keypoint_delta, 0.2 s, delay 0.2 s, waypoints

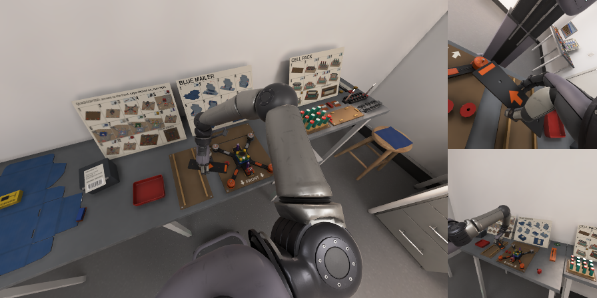R -71 577 310, 3 100 2, -12 2 -99, 44, tips 14 8 105, 20 65 106, 6 65 105, -8 35 49. Base. Head -22 55. Camera 665, 0 82 57, 100 0 0

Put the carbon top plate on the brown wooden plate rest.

R425549460474499490525500523t499508499i500496500m500496499r500500501 B500501500
